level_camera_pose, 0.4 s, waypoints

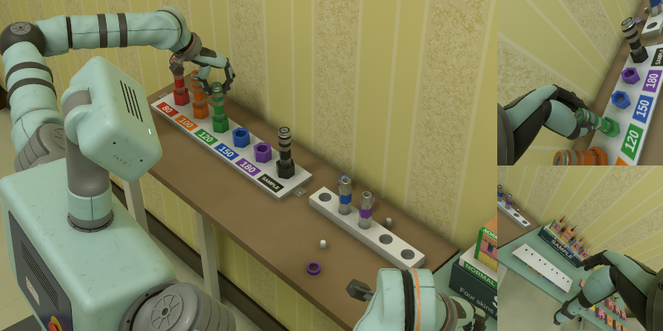R 207 908 633, 0 100 0, 82 0 57, 81, tips 13 -10 103, 18 89 104, 3 90 105. L -126 1113 1473, -2 100 0, -95 -1 -31, 20, tips 14 -23 104, 20 -55 105, 5 -56 105. Base. Camera 1237, -3 67 74, 100 5 0
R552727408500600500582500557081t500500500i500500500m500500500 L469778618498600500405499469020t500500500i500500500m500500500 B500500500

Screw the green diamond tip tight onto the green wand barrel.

L469778619500600500411500546005t500490498i499504499m500504499
